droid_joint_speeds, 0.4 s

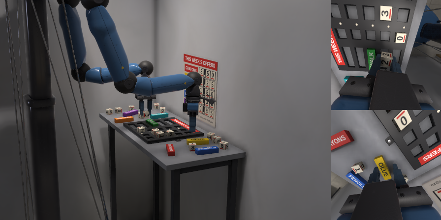R joints 2 13 81 0 -94 -153, 519 -227 73, 0 0 -100, 49 87 0, 39. L joints -29 2 100 0 -102 -68, 398 39 95, 0 1 -100, -99 13 1, 29. Torso joints 841. Base. Camera -440 -1949 663, 42 87 -25, 90 -43 1

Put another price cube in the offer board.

[0.11, 0.11, -0.28, -0.01, 0.17, -0.51, 0.58, -0.22, 0.16, -0.49, 0.00, 0.33, 0.47, 0.74, 0.000, 0.000, 0.000, 0.000]
